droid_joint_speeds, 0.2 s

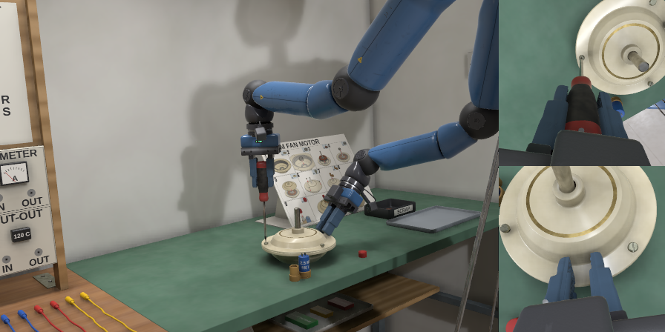R joints 4 2 73 43 -62 -80, 507 -111 64, 35 58 -74, 86 -51 1, 19. L joints -20 38 58 0 -96 -49, 615 17 211, 1 0 -100, -93 -36 0, 30. Torso joints 838. Base. Camera -80 1169 438, 53 -84 -14, -85 -53 -6

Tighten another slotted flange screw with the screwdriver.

[0.00, 0.00, 0.00, 0.00, 0.00, 0.00, 0.79, 0.01, -0.02, 0.03, 0.01, -0.02, -2.24, 1.00, 0.000, 0.000, 0.000, 0.00]
